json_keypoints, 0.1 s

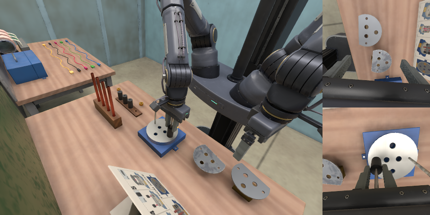R 425 72 109, 0 -1 -100, 22 -98 1, 26. L 331 318 214, 0 -1 -100, 100 1 0, 110. Base. Camera 694 397 552, -43 -64 -64, -86 52 5
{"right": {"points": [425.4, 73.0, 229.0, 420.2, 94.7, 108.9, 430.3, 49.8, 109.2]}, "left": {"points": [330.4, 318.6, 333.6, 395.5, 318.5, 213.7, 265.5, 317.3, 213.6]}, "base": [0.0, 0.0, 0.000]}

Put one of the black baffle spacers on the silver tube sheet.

{"right": {"points": [425.3, 73.1, 229.1, 418.4, 102.1, 109.0, 431.7, 42.6, 109.3]}, "left": {"points": [330.5, 318.5, 333.6, 395.6, 318.4, 213.7, 265.6, 317.2, 213.6]}, "base": [-0.2, 0.2, 0.000]}
